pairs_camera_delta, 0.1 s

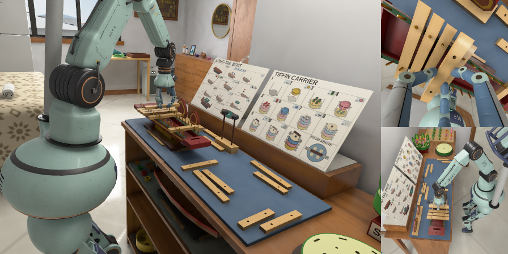R -128 -106 1277, -6 94 35, 51 33 -80, 29, tips 0 -24 146, 19 11 146, -19 11 146. Base. Camera 501, 7 -94 -34

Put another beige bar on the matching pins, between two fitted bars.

position x=+2 y=+4 z=+0 rotation rx=+0.0 ry=-0.3 rz=+0.8 grip=-15 thumb thumb_x=+0 thumb_y=+10 thumb_z=-3 index index_x=-2 index_y=-7 index_z=-2 middle middle_x=+1 middle_y=-6 middle_z=-2
